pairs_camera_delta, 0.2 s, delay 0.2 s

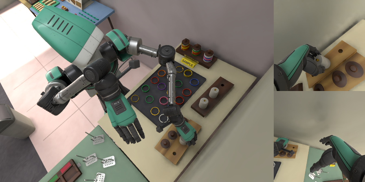R -12 108 546, 20 49 85, 43 73 -53, 96, tips 15 -12 123, 21 106 124, 4 106 125, -13 107 122, -28 104 102. L 257 261 856, 19 49 85, -63 -61 49, 40, tips 15 -20 124, 21 -75 125, 4 -74 125, -12 -70 122, -28 -90 109. Base. Camera 985, -20 -49 -85

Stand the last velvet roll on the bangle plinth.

R: position x=+0 y=+0 z=+0 | L: position x=-5 y=-15 z=-24 grip=-16 thumb thumb_x=+3 thumb_y=-29 thumb_z=-9 index index_x=-1 index_y=+18 index_z=-4 middle middle_x=+1 middle_y=+11 middle_z=-3 ring ring_x=+0 ring_y=+2 ring_z=+0 little little_x=+0 little_y=+3 little_z=+1
